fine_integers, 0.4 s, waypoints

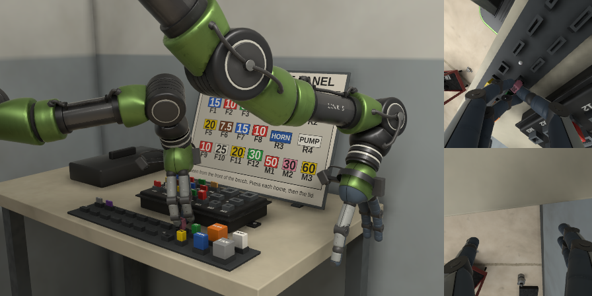R 569 -399 5, 0 0 -100, 100 0 0, 126, tips 0 -75 146, 12 74 147, -12 74 147. L 411 -117 37, -12 -21 -97, 81 55 -21, 0, tips 0 6 143, 12 -13 147, -12 3 142. Base. Camera -225 -773 376, 73 64 -22, 66 -75 -1
56875,-39937,488,-22195,-22195,12,12610,0,-7484,14559,1151,7362,14674,-1151,7362,14674,41060,-11698,3672,-14353,-27595,3729,0,0,582,14273,1152,-1350,14680,-1152,298,14172,0,0,0

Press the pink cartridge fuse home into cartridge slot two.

56862,-39948,498,-22201,-22201,1,12610,0,-7483,14560,1152,7360,14675,-1152,7360,14675,43324,-12001,9054,-14252,-27459,3922,0,0,-2424,12169,1151,2153,12576,-1151,2131,12956,4,3,-1
